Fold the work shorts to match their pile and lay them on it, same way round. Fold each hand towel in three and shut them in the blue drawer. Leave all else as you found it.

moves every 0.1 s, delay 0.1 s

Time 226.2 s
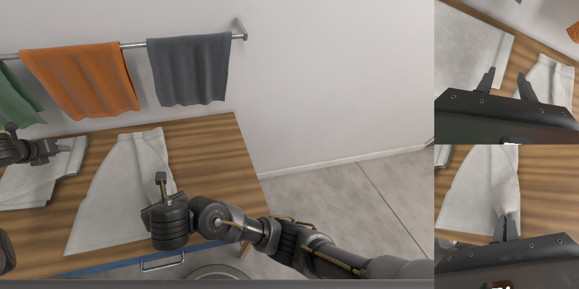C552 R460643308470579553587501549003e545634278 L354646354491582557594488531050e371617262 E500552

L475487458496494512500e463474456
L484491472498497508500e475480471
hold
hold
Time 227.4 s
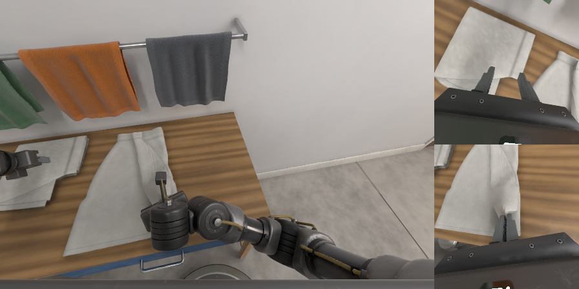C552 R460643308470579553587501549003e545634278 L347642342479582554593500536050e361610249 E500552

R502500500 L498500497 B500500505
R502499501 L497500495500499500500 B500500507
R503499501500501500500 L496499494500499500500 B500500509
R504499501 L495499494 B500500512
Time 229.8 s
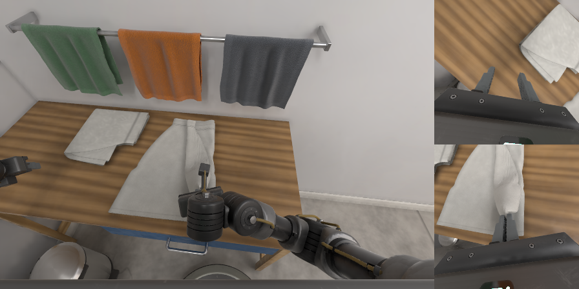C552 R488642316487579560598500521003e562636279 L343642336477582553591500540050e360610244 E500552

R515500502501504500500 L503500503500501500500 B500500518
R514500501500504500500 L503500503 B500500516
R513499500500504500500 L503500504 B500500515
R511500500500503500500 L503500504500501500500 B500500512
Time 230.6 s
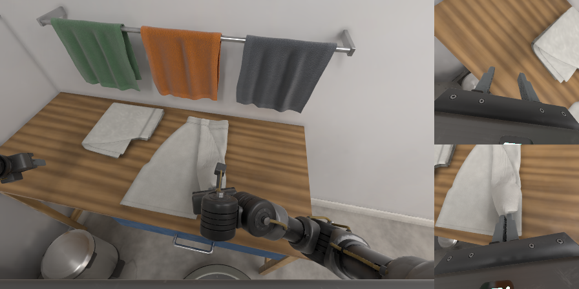C552 R497642317492579561599500512003e568636278 L345642340478582553592500538050e361610247 E500552

R505500500500501500500 L504500505500501500500
R504500500500501500500 L504500505500501500500
R503500500500501500500 L504500504
R503500500500501500500 L504500504500501500500
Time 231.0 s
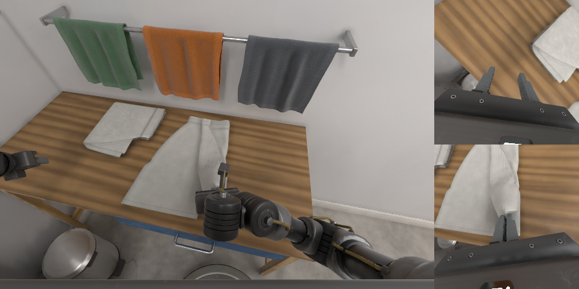C552 R498643317493579561599500511003e569637278 L347643342479582554593500537050e361610249 E500552

hold
hold
hold
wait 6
B501500504
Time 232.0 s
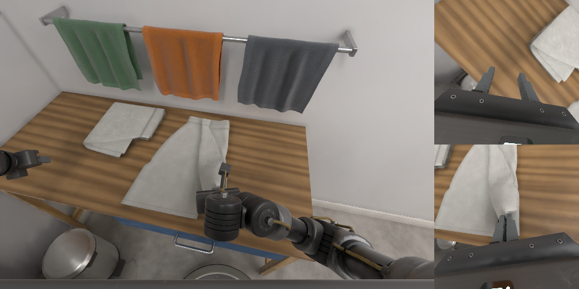C552 R499643317494579561599500510003e569637278 L347642342479582554593500537050e361610250 E500552

B503500515
B506500531
L499500499 B508500546
L498501499 B511501559
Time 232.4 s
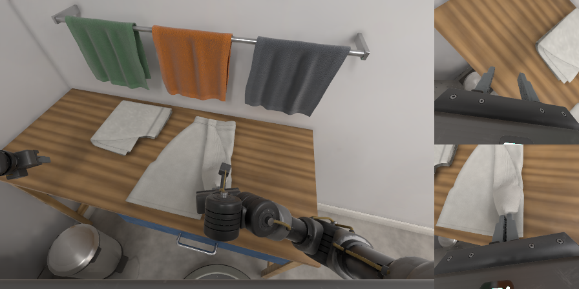C552 R499643317494579561599500510003e569637278 L347642342479582554593500537050e361610250 E500552

R498500500 L498500499 B512501568
L499500499 B514501574
B514501576
L500500499 B515501576
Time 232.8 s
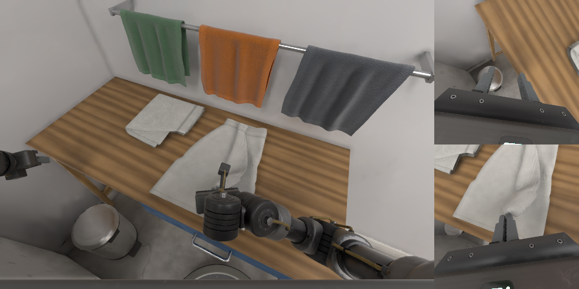C552 R498643317494579561599500510003e569636278 L347642342479582554593500537050e361610249 E500552

B513501572
B512501566
B510501555
L501499500 B508500541
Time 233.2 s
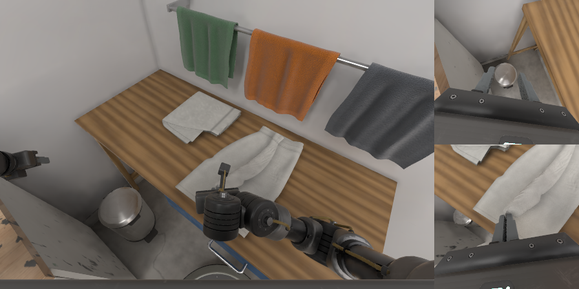C552 R499643317494579561599500510003e569636278 L347643342479582554593500537050e361610249 E500552

B505500527
R502499500 L502499501 B502500512
R502499499 L502499501
hold
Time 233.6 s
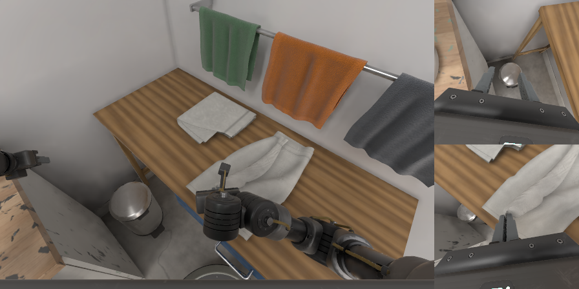C552 R499642317494579561599500510003e569637278 L347643342479582554593500537050e361610249 E500552

hold
hold
hold
hold
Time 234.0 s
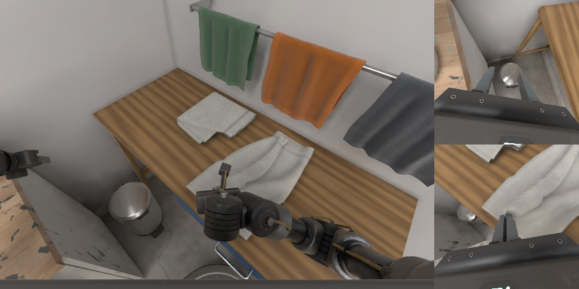C552 R499643317494579561599500510003e569637278 L347642342479582554593500537050e361610250 E500552

hold
R498503502499502500500
R496507505498505500500
R493512509497508500500
R492515511496510501500
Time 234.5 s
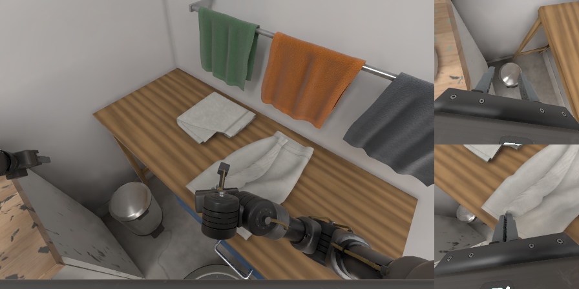C552 R498644318497580560600500506003e566636279 L347642342479582554593500537050e361610250 E500552

R491517512495511501500
R491517512495511501500
R491516511495512501500
R492516510495512501500
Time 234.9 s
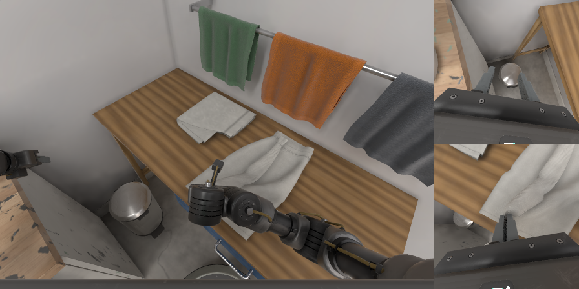C552 R494651323505584554600500490003e560635280 L347642342479582554593500537050e361610250 E500552

R493516509495511501500
R493517509495512501500
R493516508495513501500
R493516508495514502500
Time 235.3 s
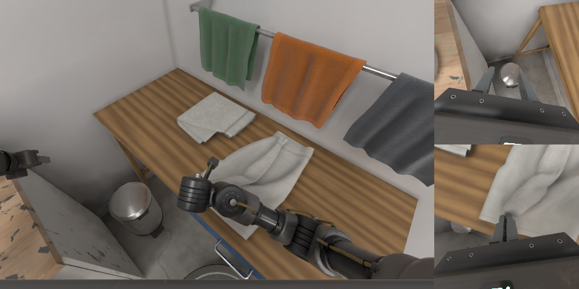C552 R491658327513588546596500474003e554634281 L347642342479582554593500537050e361610250 E500552

R493516507495515503500
R493516507494515503500
R494515506494514503500
R494515505495514503500
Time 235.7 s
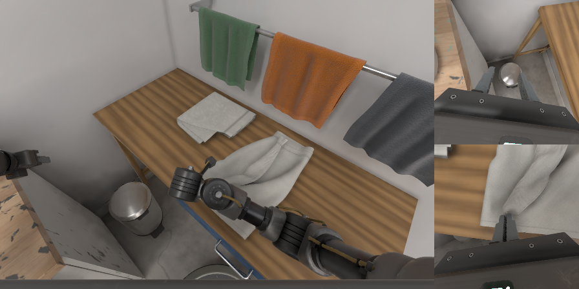C552 R488664330518592536589500455003e547633281 L347642342479582554593500537050e361610250 E500552

R496513504496512503500
R496509503497509502500
hold
hold
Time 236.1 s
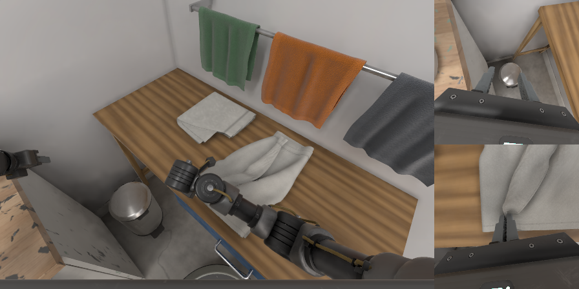C552 R487669331520594528581500442003e543632281 L347642342479582554593500537050e361610250 E500552

hold
R500500500500501501500
hold
hold
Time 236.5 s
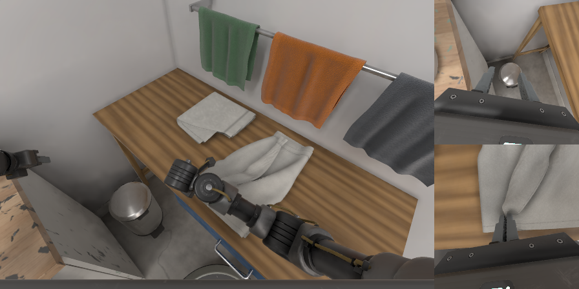C552 R487669331520594528581500441003e543632281 L347642342479582554593500537050e361610250 E500552

R499499501500500500510
R498499502500500500511
R498498502
R498498502500501500518
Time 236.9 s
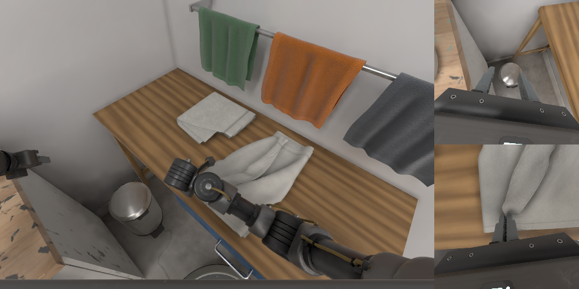C552 R486669332520594528581500441006e543632282 L347642342479582554593500537050e361610250 E500552

R498498503
R497499503500500500500
R495500506501497500500e499496507
R492501510502494499500
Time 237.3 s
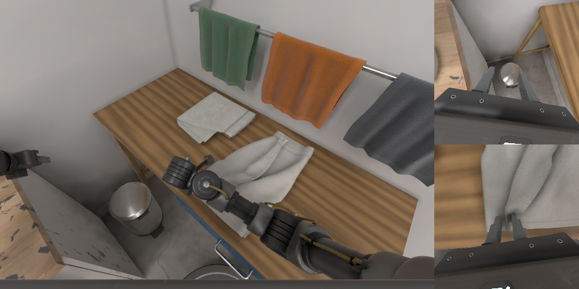C552 R484668333520594528581500442021e542631283 L347642342479582554593500537050e361610250 E500552

R490502513502492499500
R489502514502491499500
R489501514502490499500
R489500513502488499500
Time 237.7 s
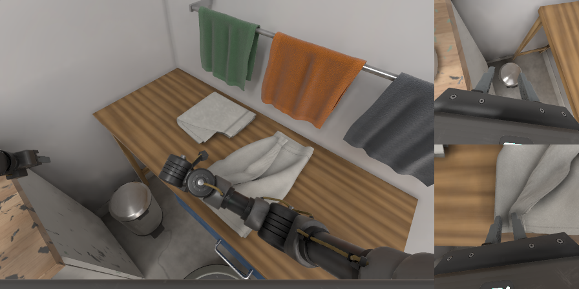C552 R480669339518593533588500452021e540628286 L347642342479582554593500537050e361610250 E500552

R489499513502486499500
R489500514503486500500
R489500514503486500500
R491497514503486499500
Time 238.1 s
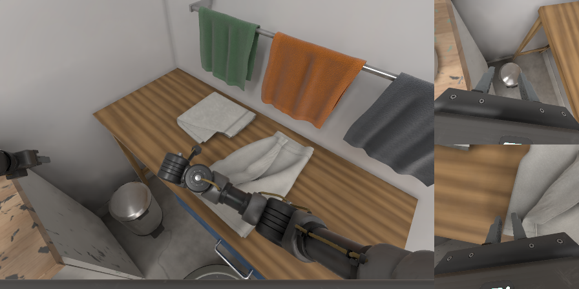C552 R476669344512591539595501469021e539626289 L347642342479582554593500537050e361610250 E500552

R502484514502487499500
R515472514502490500500
R524470512503491500500
R526476510503491500504
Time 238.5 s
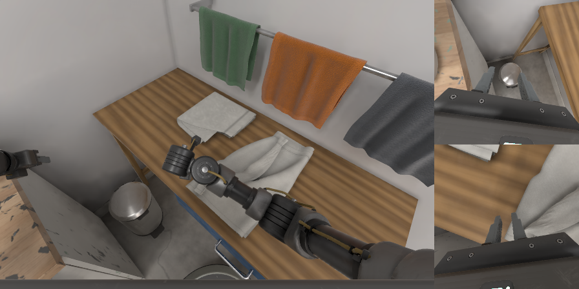C552 R480660349506590543599501485021e543627290 L347642342479582554593500537050e361610250 E500552

R527485508503492500500
R527491507502492500508
R528495504502492500500
R530495502503493500503
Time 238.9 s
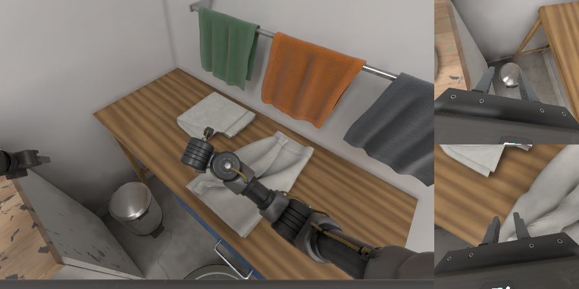C552 R490656352501588547600501496029e552631287 L347642342479582554593500537050e361610250 E500552

R533496500503493500500
R534495499503493500504
R536496497502492500500
R537497495502492500503e521513473
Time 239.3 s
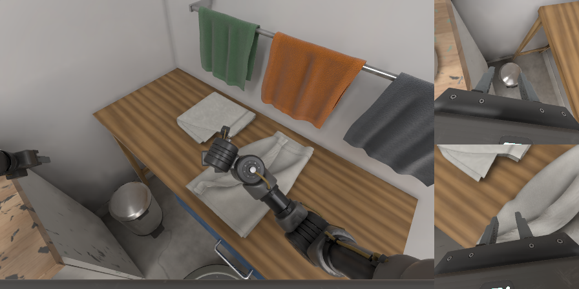C552 R504654352495587550600501507036e561636279 L347642342479582554593500537050e361610250 E500552

R539498493502493500500e518514468
R540497492503493500503e511514464
R542498490503492500500
R542498488503492500504
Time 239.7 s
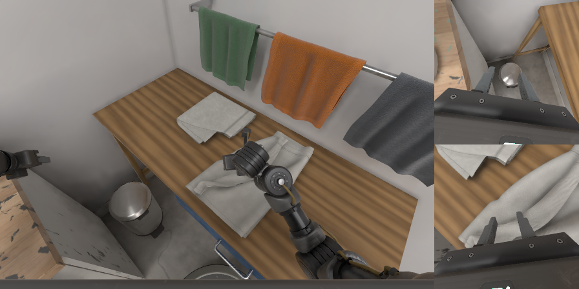C552 R520653349489585552598502518042e564642264 L347642342479582554593500537050e361610250 E500552

R543498486503493500500
R542498486503494500500
R529499490502496500500e473501474
Re503501492
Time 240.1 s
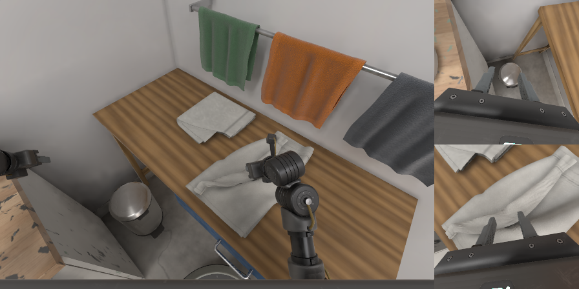C552 R536652343484583553596502527046e549644247 L347642342479582554593500537050e361610250 E500552

R502500501500500499500e527503503
Re530502506
Re527501506
Re525500507
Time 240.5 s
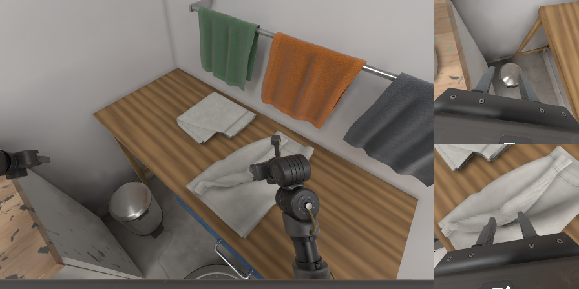C552 R536653343484583553596501527046e559645248 L347642342479582554593500537050e361610249 E500552

R503499497500499500503e516500503
R520499492501497500500e482501486
R534499486502495500500e452499476
R528501487501496500500e457498481
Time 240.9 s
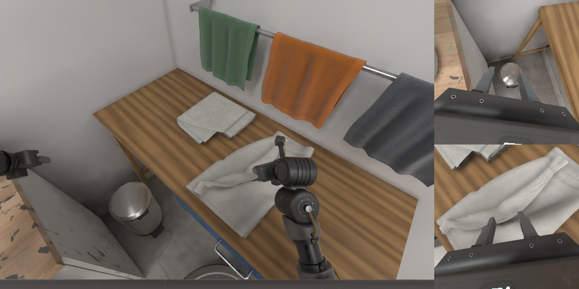C552 R543652341482582554595501530049e554645244 L347642342479582554593500537050e361610249 E500552

R512500493e483498494
Re502500499
hold
hold
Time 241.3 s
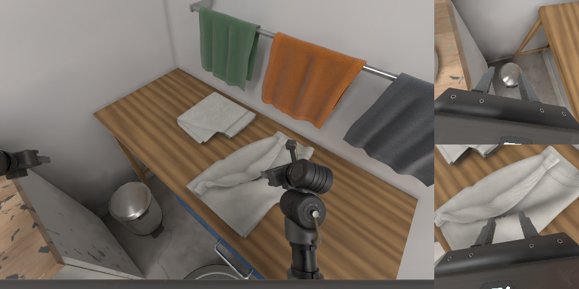C552 R546652339482582554595500532049e550645242 L347643342479582554593500537050e361610249 E500552

hold
hold
hold
hold
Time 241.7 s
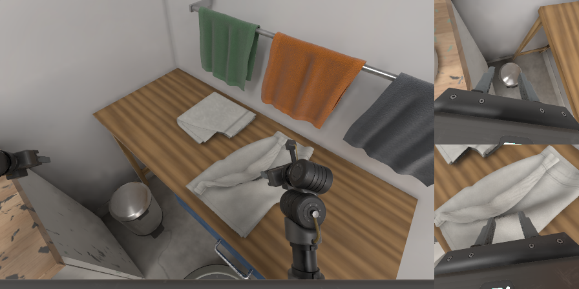C552 R546652339482582554595500532049e550645243 L347643342479582554593500537050e361610250 E500552

R502502501500499500510
R507509505496496498500
R511516509492493497520
R515520511490490496500
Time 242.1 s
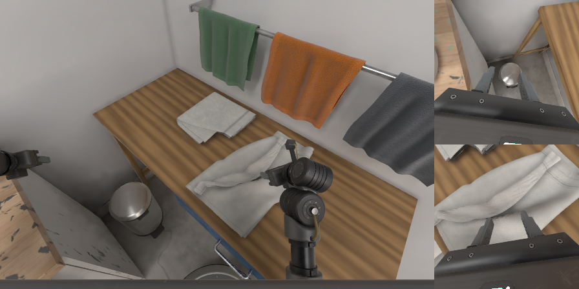C552 R548656341481585549593500537069e548644247 L347642342479582554593500537050e361610250 E500552

R516522511490490496510
R517522511490490495500
R516521510490490495500
R510517507492493495500
